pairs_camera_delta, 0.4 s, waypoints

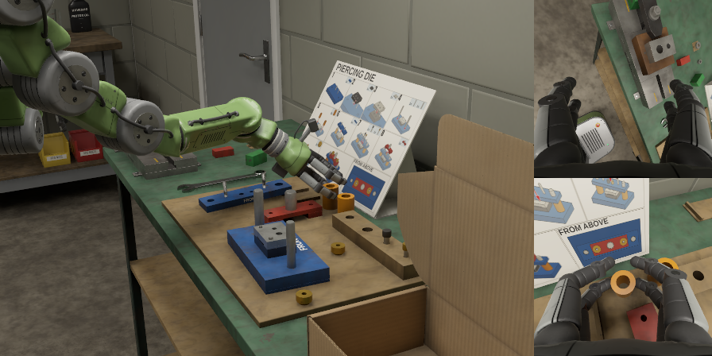R 148 13 1574, 79 54 29, 12 33 -94, 20, tips 18 -18 145, 18 18 145, -18 24 146, -18 -24 146. L -462 -169 1855, 36 68 64, 92 -35 -14, 126, tips 18 74 147, 18 -74 147, -18 -74 147, -18 74 147. Base. Camera 616, -4 -94 -34

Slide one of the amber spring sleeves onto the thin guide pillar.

R: position x=+0 y=-2 z=+0 grip=+6 thumb thumb_x=+0 thumb_y=-3 thumb_z=+1 index index_x=+0 index_y=+3 index_z=+1 middle middle_x=+0 middle_y=-3 middle_z=+0 ring ring_x=+0 ring_y=+4 ring_z=+1 | L: position x=+0 y=+0 z=+0 | base forward=+0 left=+0 turn_left=+0.0
